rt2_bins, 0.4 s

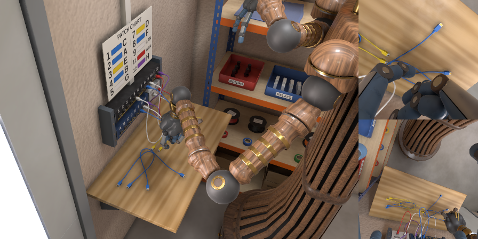R 357 -165 592, -19 14 -97, 43 90 5, 195, tips 0 -118 175, 118 0 175, 0 125 171, -125 0 171. L 605 233 180, 12 1 -99, -95 30 -11, 0, tips 0 -21 147, 20 0 179, 0 24 104, -20 0 179. Base. Camera 266 1226 1254, 22 -72 -66, -94 -34 5

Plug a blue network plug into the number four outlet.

0 128 128 128 128 128 128 0 128 128 128 128 128 128 128 128 128 128 128 128 88 124 85 126 141 129 255 128 128 127 128 128 128 128 128 128 128 128 128 128 128 128
